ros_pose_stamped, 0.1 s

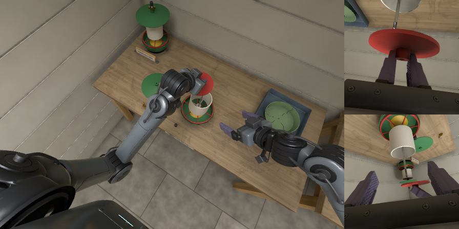R 498 -65 342, 36 61 -71, -86 50 0, 94. L 577 128 360, 72 -16 -67, 23 97 1, 24. Base. Camera 207 30 905, 31 20 -93, 54 -84 0
right_pose: {position: {x: 0.4978, y: -0.0653, z: 0.3421}, orientation: {x: -0.462, y: 0.800, z: 0.190, w: 0.332}}
right_gripper: {position: 0.0940}
left_pose: {position: {x: 0.5768, y: 0.1277, z: 0.3605}, orientation: {x: 0.105, y: 0.909, z: -0.043, w: 0.401}}
left_gripper: {position: 0.0238}
base: {forward: 0.0000, left: 0.0000, turn_left: 0.000}

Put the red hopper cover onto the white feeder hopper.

right_pose: {position: {x: 0.4972, y: -0.0658, z: 0.3422}, orientation: {x: -0.462, y: 0.800, z: 0.190, w: 0.332}}
left_pose: {position: {x: 0.5921, y: 0.1034, z: 0.3485}, orientation: {x: 0.115, y: 0.907, z: -0.053, w: 0.402}}
left_gripper: {position: 0.0000}
base: {forward: -0.0001, left: 0.0001, turn_left: 0.000}
